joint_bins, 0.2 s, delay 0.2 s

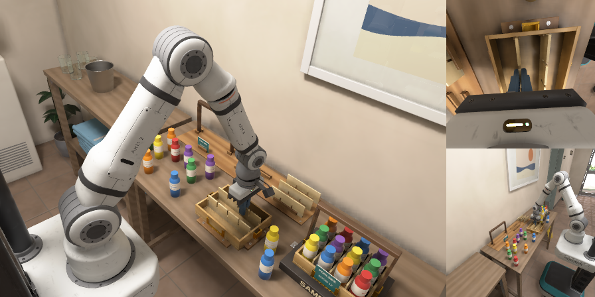R joints 12 30 123 0 27 -103, 488 -94 39, 1 0 -100, -100 -1 -1, 3. Torso joints 512. Base. Camera -86 -542 793, 58 57 -58, 73 -69 6

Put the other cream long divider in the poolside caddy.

128 128 128 129 127 128 43 128 128 128 128
